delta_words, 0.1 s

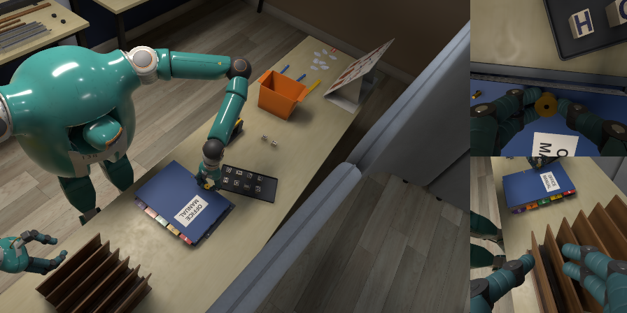R -340 883 329, 51 73 44, 62 4 -79, 29, tips 0 -24 145, 12 23 146, -12 23 146. L 58 1098 695, 0 100 0, 84 -1 -54, 14, tips 0 16 145, 12 -15 146, -12 -15 146. Base. Camera 1152, 12 78 61, 99 -15 0

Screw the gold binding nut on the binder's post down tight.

R right 0 close 1t500500500i500500500m500500500 L left 1 up 1 near 1 cw 30 close 14t500482491i500515494m500515493 B500500500
